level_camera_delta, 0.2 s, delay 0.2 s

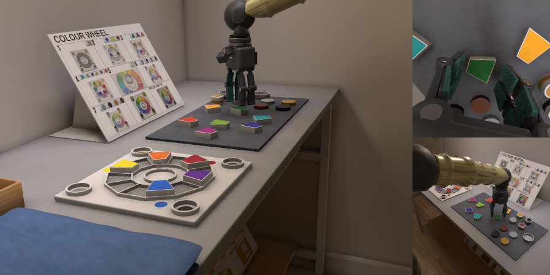R 90 286 1292, 0 100 0, -44 0 90, 58. Camera 343, -1 30 95, 100 3 0

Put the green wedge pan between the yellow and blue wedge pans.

R501507499
